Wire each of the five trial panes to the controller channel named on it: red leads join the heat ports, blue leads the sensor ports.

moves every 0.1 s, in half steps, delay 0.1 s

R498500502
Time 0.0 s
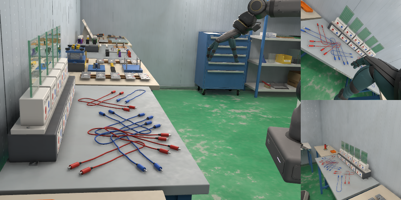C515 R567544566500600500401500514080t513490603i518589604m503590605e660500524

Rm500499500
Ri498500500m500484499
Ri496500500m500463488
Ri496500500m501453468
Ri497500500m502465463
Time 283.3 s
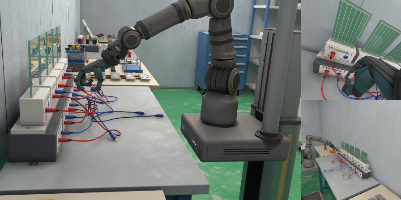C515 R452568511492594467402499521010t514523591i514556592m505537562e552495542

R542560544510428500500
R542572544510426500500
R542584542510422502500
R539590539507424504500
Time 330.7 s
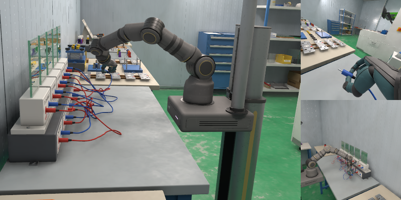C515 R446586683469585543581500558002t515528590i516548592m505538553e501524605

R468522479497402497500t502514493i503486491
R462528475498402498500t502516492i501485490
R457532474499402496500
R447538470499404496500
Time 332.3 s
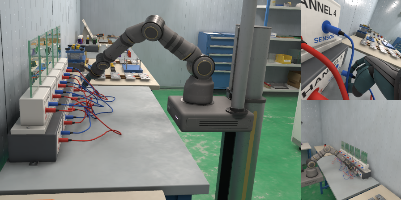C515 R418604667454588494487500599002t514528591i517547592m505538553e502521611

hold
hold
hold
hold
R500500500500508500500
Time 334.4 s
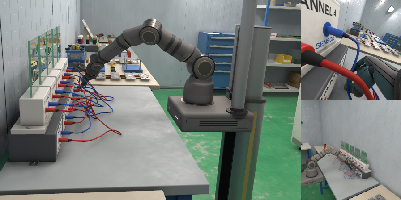C515 R415604667452588501503500600002t513528590i515547592m505538553e500525609

R488500497479502495500i504482487
R480500496459504491500t504520488
R478498497443504490500
R482498498442502492500
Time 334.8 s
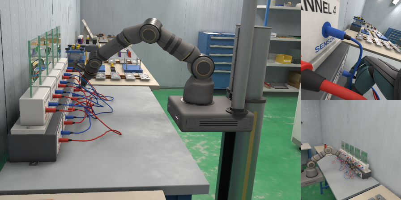C515 R414604666456589488505516598001t511529590i516547591m505538553e500524619

R486496497476500497500
R487498495518498504500
R489500494552498507500
R488500491559498509500
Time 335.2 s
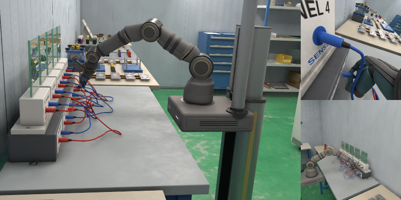C515 R413604666456588482506522597001t510529589i516547591m505538553e500524624

R487498493528498504500
R487498495484498499500
R486500497448500493500
R486498497440498493500
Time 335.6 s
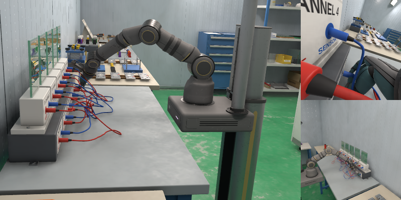C515 R413604666455589493506511599001t511529589i516547591m505538553e499526614

R486498497474498496500
R487498495516498503500
R487500493552498507500
R487500493563498510500
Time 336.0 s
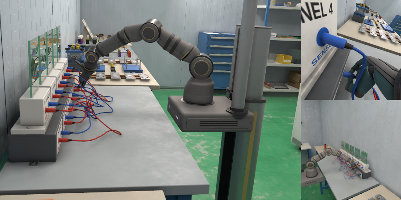C515 R412604666456588483506522597001t510529589i516547591m505538553e500525624

R487498493549498509500
R487498493530498504500
R493498496
R498500498
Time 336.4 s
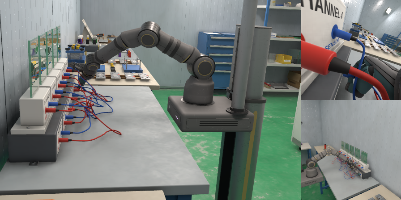C515 R412604666453588505505497600001t510529589i516547591m505538553e498528609

hold
R498500498
hold
hold
hold
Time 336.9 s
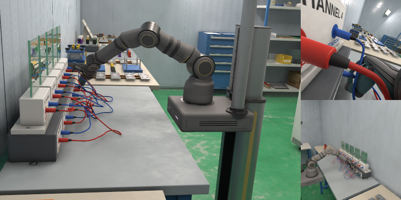C515 R412604666453588506505496600001t511529590i516547591m505538553e498528608

R490502498478502497500
R482502496454502494500
R480500496435502490500
R480498496434500492500
R483496494470498498500
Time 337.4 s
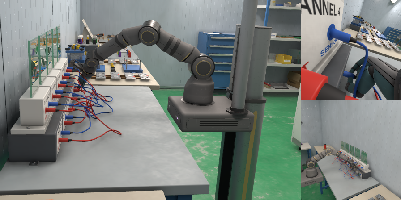C515 R412604666456589490507514599001t510529589i516547591m505538553e499526618

R485498493516498503500
R488500491552498507500
R488500491563498510500e486522397
R487498493549496509500
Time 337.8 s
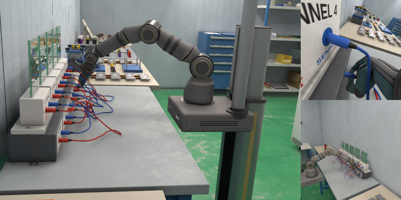C515 R412604666456589487508518598000t509530589i516547591m505538553e499526620

hold
R493498496512498503500
R497500497
R497500497
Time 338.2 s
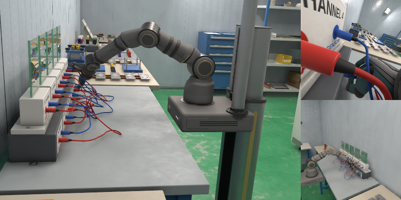C515 R412604666453588505507498600000t509530589i516547591m505538553e498528610

R497500497
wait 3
Rt506516492i503484490m500499501
R497500497t505504498i501497496m500499504
Rt503489501i498513500m500499506
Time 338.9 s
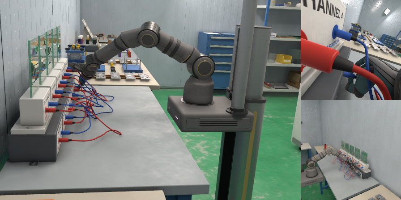C515 R412604666453588506507497600000t510530589i516547591m505538553e498528609

R498498498t503484502i498518500m500498507
R502490498502498498500t502483502i497518500m500499506
R510478500502496500500t501487500i498509500m500500504
R522458501500492500500t501491499i499502500
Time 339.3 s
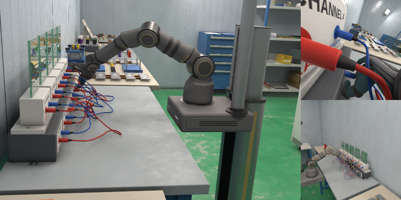C515 R412603666453588506506497600021t513516591i514564592m505536560e498528609

R536436504500490502500
R554412508500486502500t500498499i500499500
R569396511500482502500t500500499
R585388514497478503500t501501498
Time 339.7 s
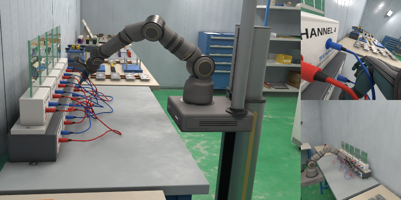C515 R416595666452587504501496600030t514508591i513566592m505536562e504519608

R595390517497474503500t501502498
R602398518495472505500t500502498
R609408518495470505500
R612424520495468505500t499501500
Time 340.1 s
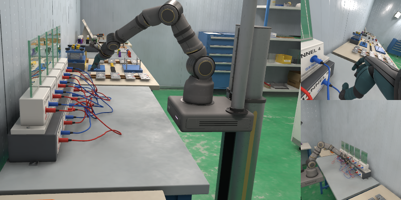C515 R431577668450586496487497599027t515511590i513566591m505536562e522503612

R610442520495466505500
R596466519495468503500
R577484515497474503500
R549496511500480502500
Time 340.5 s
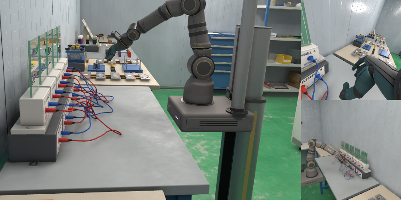C515 R449566671449584484470500595026t514512590i513566591m505536562e544495620

R527502506
R512504503500492500500
hold
hold
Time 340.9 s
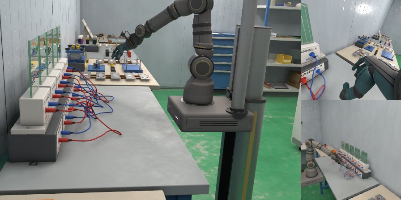C515 R455566672449584479462500592026t514512590i513566591m505536562e551494621

hold
hold
hold
hold
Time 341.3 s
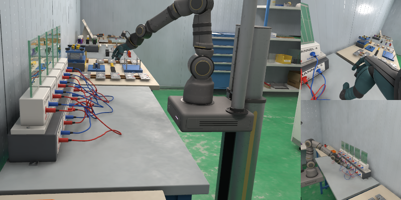C515 R456566672450584479461500592026t514512590i513566591m505536562e551494621

hold
hold
hold
hold
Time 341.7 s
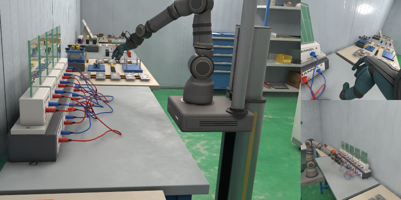C515 R456566672450584479461500592026t514512590i513566591m505536562e551494621

hold
hold
hold
hold
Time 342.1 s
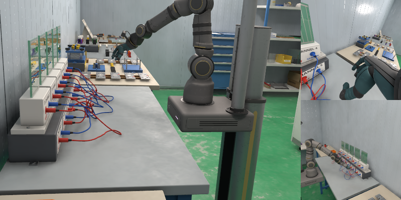C515 R456566672450584479461500592026t514512590i513566591m505536562e551494621

done
